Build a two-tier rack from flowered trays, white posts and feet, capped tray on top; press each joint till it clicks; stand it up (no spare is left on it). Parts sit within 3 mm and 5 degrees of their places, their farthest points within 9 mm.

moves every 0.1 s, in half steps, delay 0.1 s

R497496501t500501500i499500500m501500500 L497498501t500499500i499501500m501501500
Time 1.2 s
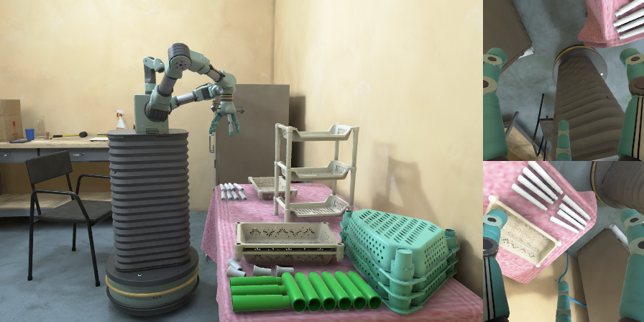C510 R485541667500600500470500595142t500418647i571541647m429541647e436457623 L482546747500600500530500405142t500582647i571459647m429459647e448489809

Rt500509500i492496500m508496500 L497496501t500491500i492505500m508505500
R497494501t500512500i490494500m510494500 L497494501t500488500i490506500m510506500
Rt500511500i491494500m509494500 Lt500489500i490505500m510505500
Rt500508499i491495499m509495499 Lt500492500i491505500m509505500
Rt500506500i491495500m509495500 Lt500494500i490505500m510505500
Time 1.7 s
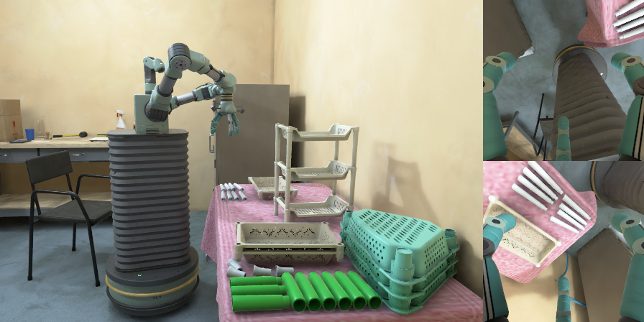C510 R485541667500600500470500595120t500432647i559534647m441534647e435457623 L482546747500600500530500405121t500569647i559466647m441466647e448489808

Rt500505500i491495500m509495500 Lt500495500i490506500m510506500
Rt500506500i490494500m510494500 Lt500495500i491506500m509506500
Rt500507500i490494500m510494500 Lt500493500i490506500m510506500
Rt500508500i490494500m510494500 Lt500492500i490506500m510506500
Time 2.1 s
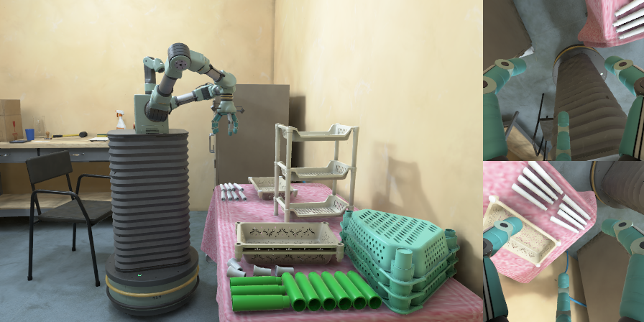C510 R485540667500600500470500595101t500438647i549528647m451528647e435457623 L482546747500600500530500405101t500563647i549472647m451472647e448489808

Rt500508500i490494500m510494500 Lt500492500i490506500m510506500
R495494502t500508500i490494500m510494500 L495496502t500492500i490506500m510506500
R494494504t500508500i490494500m510494500 L494494504t500492500i489506500m511506500
Rt500508500i489494500m511494500 Lt500491500i489506500m511506500
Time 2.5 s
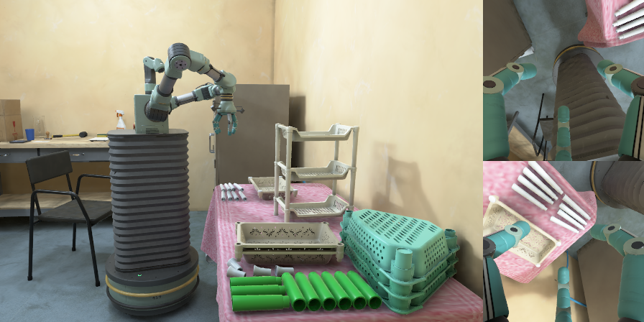C510 R485540667500600500470500595073t500449647i536521647m464521647e435457623 L482546747500600500530500405073t500551647i536480647m464480647e448489809

Rt500511500i489494500m511494500 Lt500489500i489506500m511506500
Rt500512500i489494500m511494500 Lt500488500i495503500m505503500
R497496501t500512500i495497500m505497500 Lt500488500i495503500m505503500
Rt500512500i495497500m505497500 Lt500487500i496502500m504502500
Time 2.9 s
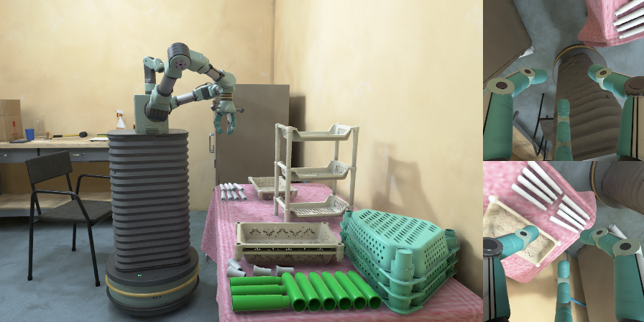C510 R484540668500600500470500595047t500462647i524514647m476514647e435457623 L482545747500600500530500405050t500538647i527485647m473485647e448489809

Rt500513500 Lt500494498i492505497m508505497
Rt500508497i488493495m512493495 Lt500497500i498501500m502501500 B500498500
Rt500502500i499499500m501499500 Lt500494498i493504497m507504497 B499495500
Rt500502500 Lt500481494i480512490m520512490 B498491501
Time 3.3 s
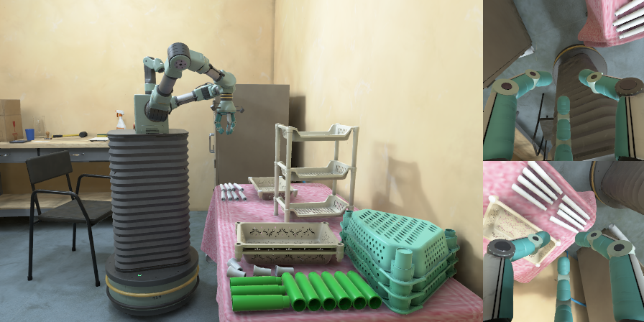C510 R485540667500600500470500595028t500474645i517510645m483510645e435457622 L482545747500600500530500405037t500530646i521488646m479488646e448489808

Lt500498500i501500500m499500500 B496487501
Lt500503502i507496503m493496503 B495483502
B495480502
B494476502
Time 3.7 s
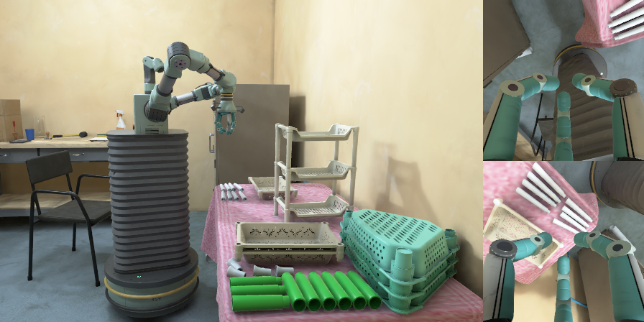C510 R485540660500600500470500595033t500475646i521512647m479512647e436457615 L482545740500600500531500405033t500526646i521488646m479488646e448489801

B493472502
B492468503
B491465503
B490462503
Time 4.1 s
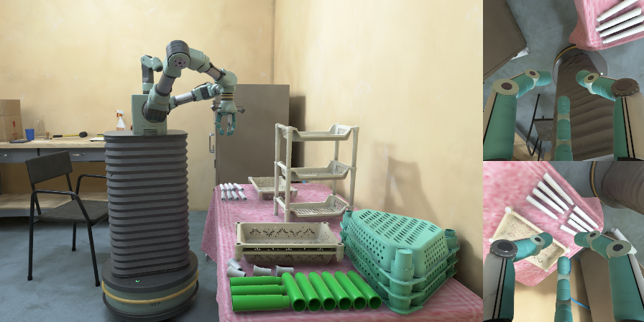C510 R487540648500600500469500595033t500475646i521512647m479512647e438457602 L483545727500600500531500405037t500527647i523487646m477487646e448489788

B489459503
B489456504
B488453504
B487450504
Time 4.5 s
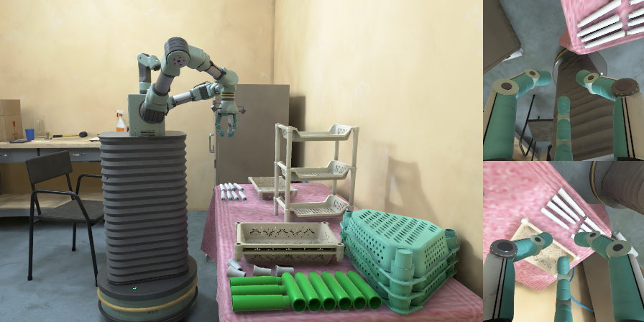C510 R488540633500600500468500595033t500475646i521512647m479512647e440457584 L484545712500600500532500405037t500527647i523487646m477487646e449489770

B487447504
B486444505
B486442505
B485440505
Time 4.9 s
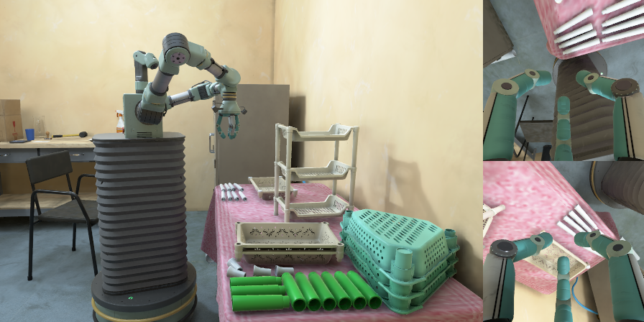C510 R491540607500600500466500594033t500475646i521512647m479512647e444457561 L486545687500600500534500406037t500527647i523487646m477487646e450489747

B485439505
B484437505
B483436505
B483434505
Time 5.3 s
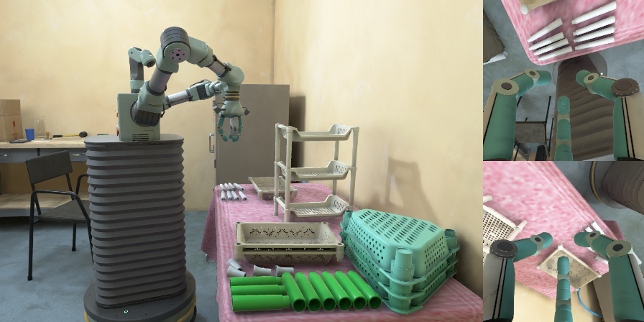C510 R495540582500600500465500594033t500475646i521512647m479512647e448457534 L488545661500600500535500406037t500527647i523487646m477487646e451489721

B483433506
B483432506
B483432506
B483431505
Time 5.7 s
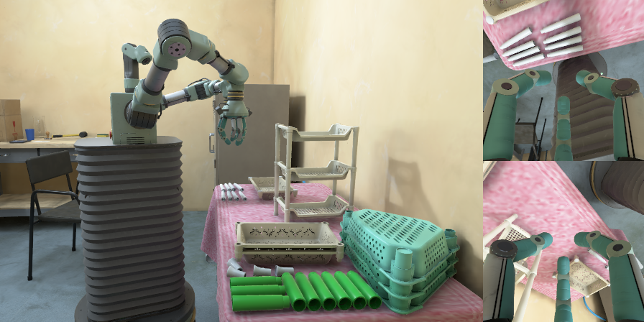C510 R498540558500600500464500593033t500475646i521512647m479512647e453457506 L491545637500600500537500407037t500527647i523487646m477487646e453489692

B483431506
B483431506
B483432506
B483432505
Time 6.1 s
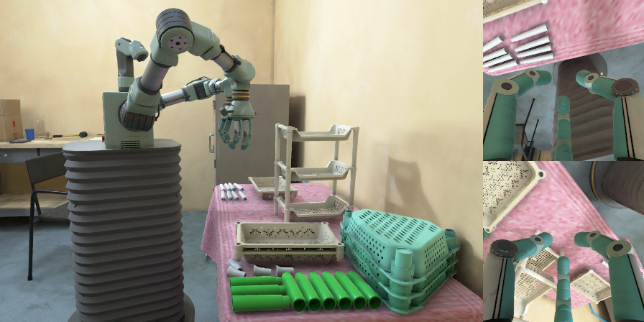C510 R504540526500600500462500592033t500475646i521512647m479512647e459457477 L495545605500600500538500408037t500527647i523487646m477487646e455489664

B483433505
B483434506
B483435506
B484436505
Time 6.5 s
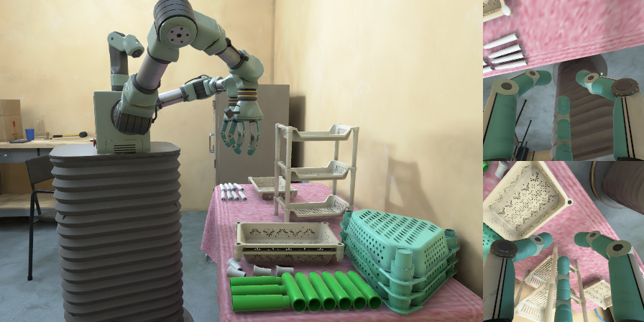C510 R509540499500600500460500592033t500475646i521512647m479512647e464457450 L498545578500600500540500408037t500527647i523487646m477487646e458489636

B484438505
B485440505
B485442505
B486444505
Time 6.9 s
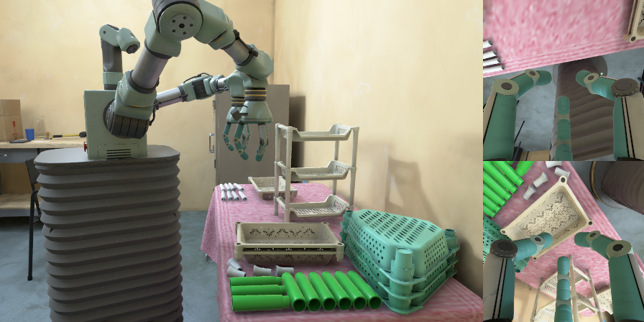C510 R514540475500600500459500591033t500475646i521512647m479512647e470457425 L502545553500600500541500409037t500527647i523487646m477487646e461489611

B486446505
B487448504
B488451504
B489455504
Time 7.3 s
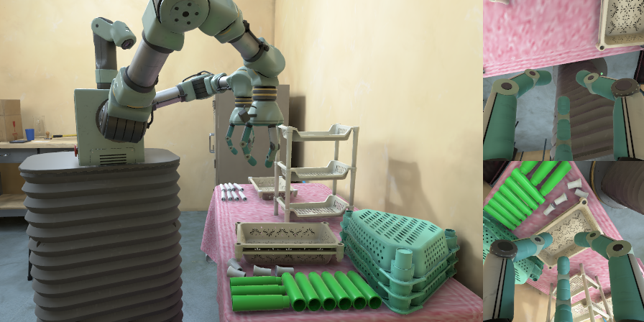C510 R519540454500600500458500591033t500475646i521512647m479512647e476457403 L506545532500600500542500409037t500527647i523487646m477487646e464489589

B489458503
B490461503
B491464503
B492467503
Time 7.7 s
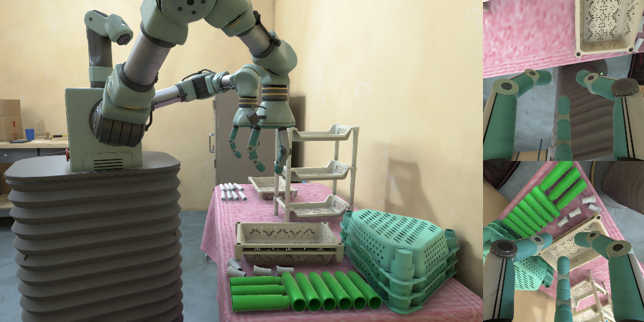C510 R522540438500600500457500590033t500475646i521512647m479512647e480457387 L509545516500600500543500410037t500527647i523487646m477487646e466489573

B493471502
B494475502
B494478502
B495482502
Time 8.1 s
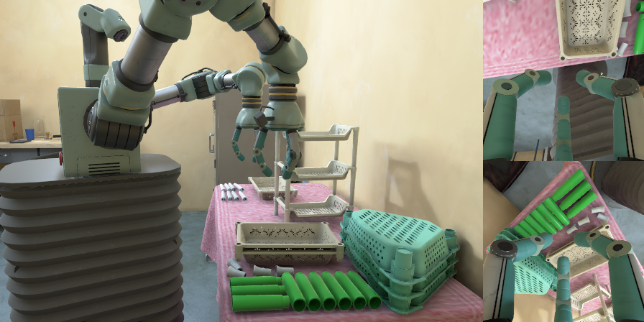C510 R525540428500600500456500590033t500475646i521512647m479512647e483457376 L511545506500600500544500410037t500527647i523487646m477487646e468489562

B496486501
B497490501
B498493501
hold
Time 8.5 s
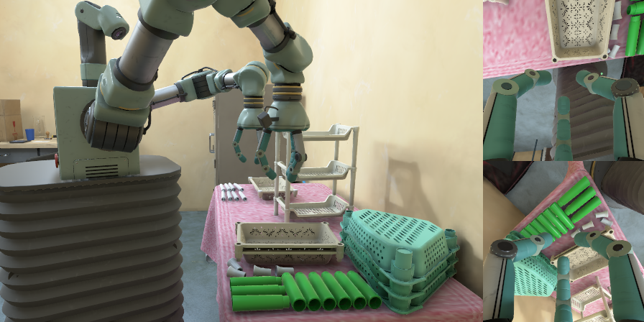C510 R526540423500600500456500590033t500475646i521512647m479512647e484457371 L512545501500600500544500410037t500527647i523487646m477487646e469489557

hold
hold
hold
R497498496
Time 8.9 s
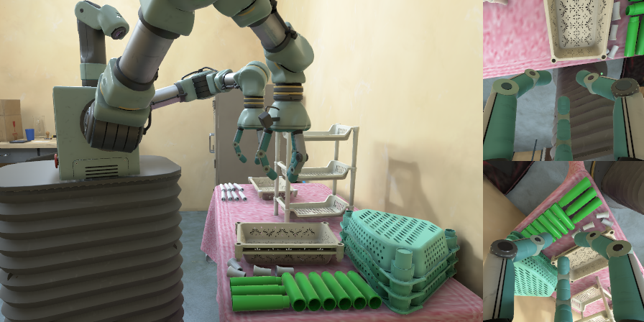C510 R526540423500600500456500590033t500475646i521512647m479512647e484457371 L512545501500600500544500410037t500527647i523487646m477487646e469489557

R498498490
R500496482503500499500
R501496476504500497500
R504498466505500498500
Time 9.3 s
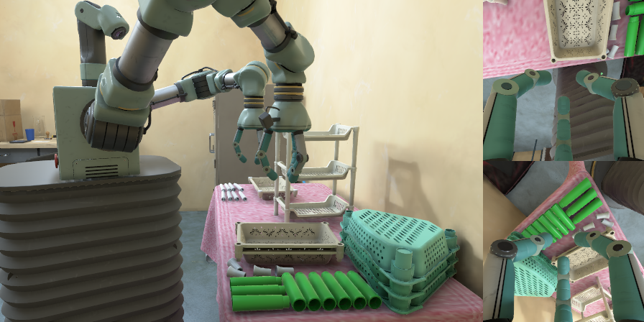C510 R526540421500600501456499590033t500475646i521512647m479512647e483458369 L512545501500600500544500410037t500527647i523487646m477487646e469489557

R504502460506500496500
R504506451508500497500
R503510445510498498500e478546445
R502516443510496498500e478556440
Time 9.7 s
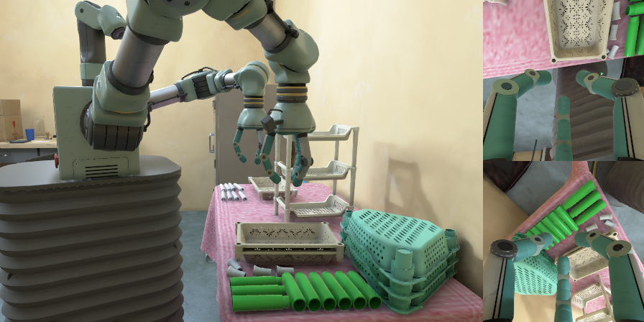C510 R528541413502600506456495590033t500475646i521512647m479512647e478463361 L512545501500600500544500410037t500527647i523487646m477487646e469489557

R499524444512494499500e479566438
R498534445513492500500e480574441
R497544452515490501500e484584443
R495552462515486501500e490594448
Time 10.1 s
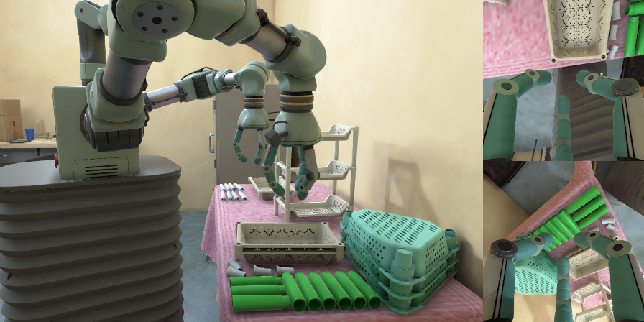C510 R528547403501599515452488587033t500475646i521512647m479512647e474476350 L512545501500600500544500410037t500527647i523487646m477487646e469489557

R495560475515482501500e498602454
R494568490517476502500e509608464
R496574507517470502500e520612474
R497576523517466502500e529616486
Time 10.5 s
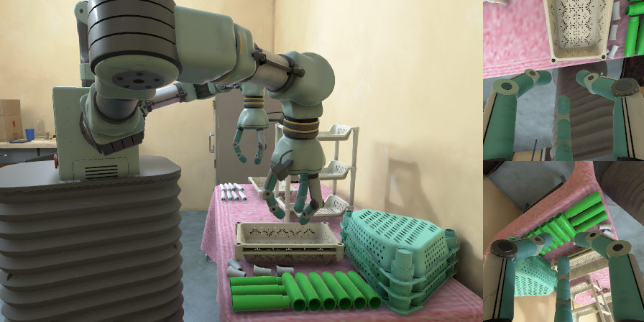C510 R528558400498597525442479578033t500475646i521512647m479512647e474493342 L512545501500600500544500410037t500527647i523487646m477487646e469489557

R500576540518460500500e541620498
R503572557516456499500e551616510
R505566574515450496500e561612526
R506560586512446495500e572600540 Le502500496
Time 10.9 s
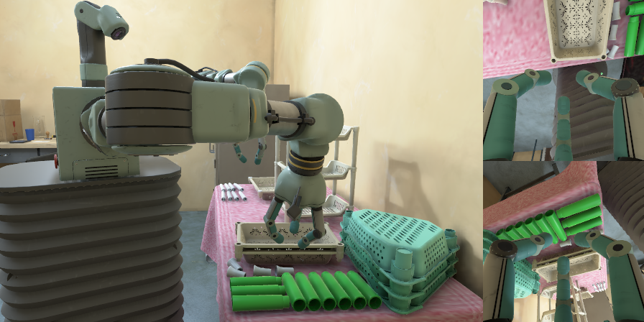C510 R528570407491594532426472562033t500475646i521512647m479512647e481512343 L512545501500600500544500410037t500527647i523487646m477487646e469489557

R505552597508442493500e579588553
R508538605505440489500e584570564
R510528610504438487500e590552576
R511518604501438485500e587532581
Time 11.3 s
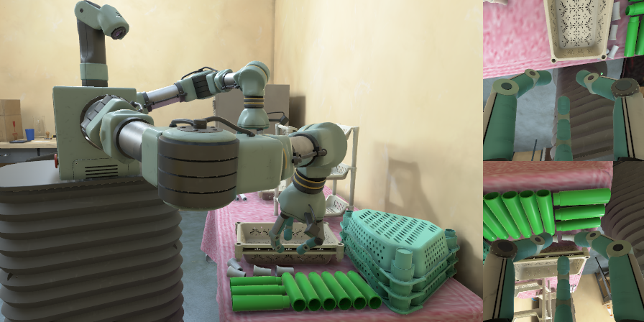C510 R530579426483593533408474528033t500475646i521512647m479512647e494525353 L512545501500600500544500410037t500527647i523487646m477487646e469489557

R511510599497438483500e583518584
R511500595494440481500e581506589
R512494589492442480500e574492588
R514488580490444479500e568478588
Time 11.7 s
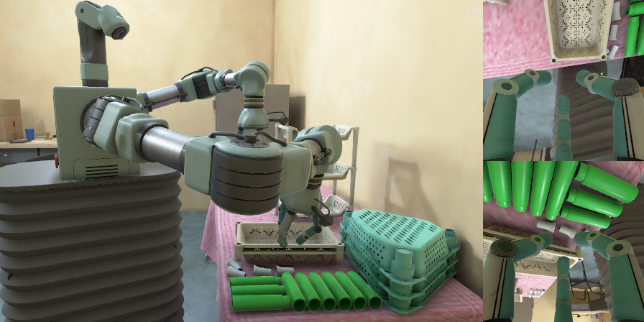C510 R532581440482595525402482497033t500475646i521512647m479512647e508527367 L512545501500600500544500410037t500527647i523487646m477487646e469489557

R514484570488448479500e559472583
R514480561486452479500e552466580
R513476554486458479500e544462573
R513476545487462482500e536464567
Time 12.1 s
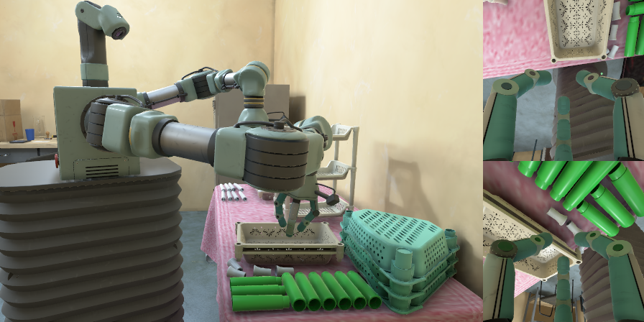C510 R535579452488598513406492468033t500475646i521512647m479512647e517521380 L512545501500600500544500410037t500527647i523487646m477487646e469488557

R513476538487468482500e530462557
R512476530487472485500
R509480522488478487500
R507482517492484489500
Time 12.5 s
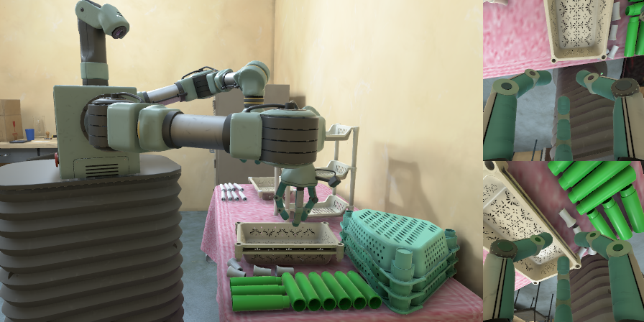C510 R538575458497600503414498450033t500475646i521512647m479512647e522515389 L512546501500600500544500410037t500527647i523487646m477487646e469489557

R504486511495488493500
R501490507
R498494504
R499496502498500499500
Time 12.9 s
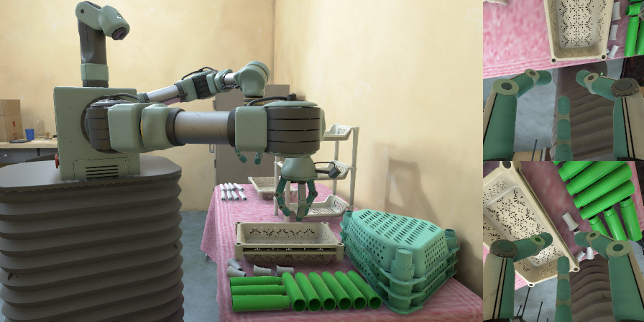C510 R539573460499600500416500445033t500475646i521512647m479512647e522513391 L512545501500600500544500410037t500527647i523487646m477487646e469489557

R497498501
hold
hold
R496530500501500498500 L489506517493474496500
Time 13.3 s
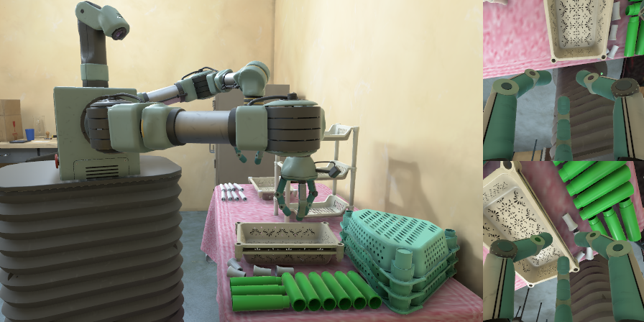C510 R539574460500600500416500445033t500475646i521512647m479512647e523513391 L512545501500600500544500410037t500527647i523487646m477487646e469489557

R494564499 L479516532483448494500
R493590501 L475526546477428493500
R494592504 L473528549473422496500
R496584503 L473528549471422499500
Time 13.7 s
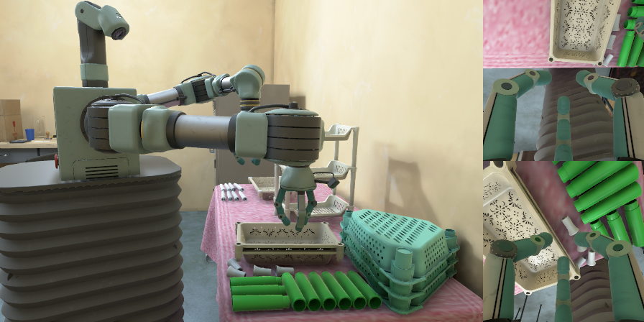C510 R539586460500600500416500445033t500475646i521512647m479512647e523520392 L509549507505599490572489431037t500527647i523487646m477487646e464497569

R497576501 L472526547470422501500
R497558501 L472526547470422503500
R496542503 L471526546468422506500e444586573
R498522508e504512515 L472528547466424510500e439590564
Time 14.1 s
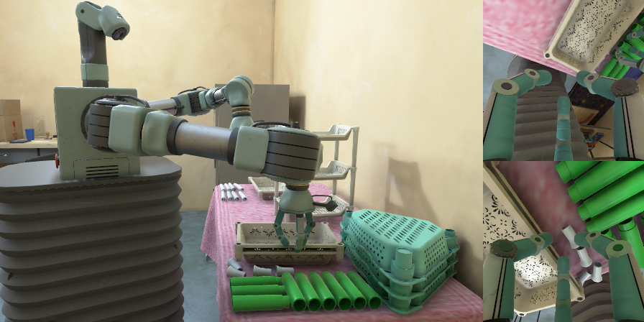C510 R539598460500600500416500445033t500475646i521512647m479512647e522527392 L505554514512596476595481473037t500527647i523487646m477487646e456510583

R497510514e505506521 L471528548465426512500
R498498521e508496524 L474528547464426513500
R495498524e509500527 L474528547462428517500
R496496527e509500527 L472528547462428519500
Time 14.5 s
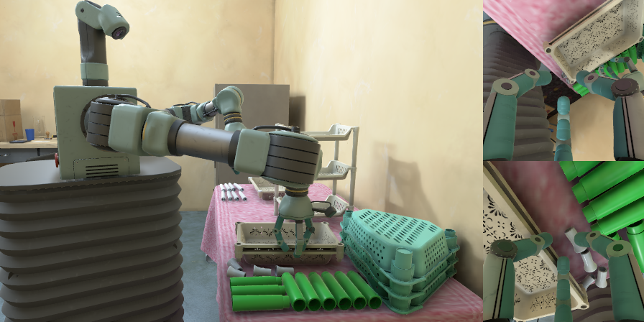C510 R539599463500600500416500445033t500475646i521512647m479512647e523527395 L501559522518591462597488520037t500527647i523487646m477487646e444525593

R496496530e508504529 L472528547460430522500
R496496530 L472528547459432524500
R496498527 L474528547458434526500
R496498518 L474528547459436529500
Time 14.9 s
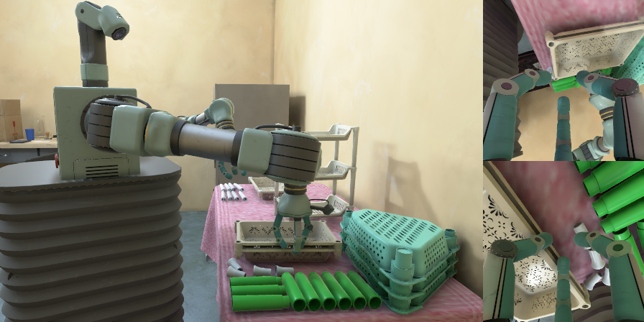C510 R538599468500600500416500445033t500475646i521512647m479512647e524527400 L497564529524583450581511557037t500527647i523487646m477487647e430538599

L473528545457438532500
R499494493t500499501 L473528545454440533500
R500490482 L474528543456444534500
R500490482 L482520531468460524500
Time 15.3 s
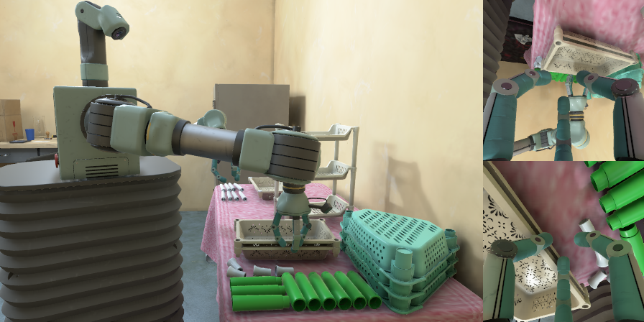C510 R538599468500600500416500445034t500475647i521512647m479512647e524527399 L493569537529574439552541575037t500527647i523487646m477487647e416548602

hold
hold
hold
hold
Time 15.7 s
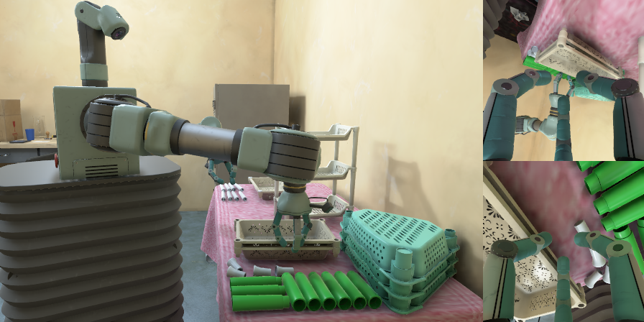C510 R538598466500600500416500445034t500474647i521512647m479512647e524527398 L492570539531571436542550576037t500527647i523487646m477487647e412550602

hold
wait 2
R499498497 L497496496
hold
hold
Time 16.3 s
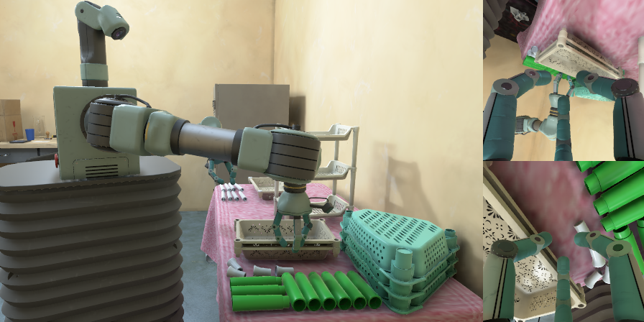C510 R539598466500600500416500445034t500474647i521512647m479512647e524527398 L492570539531571436542550576037t500527647i523487646m477487647e412550602

L499498497
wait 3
R479486489498490504500
R456478480496478507500
R419480473493462514500
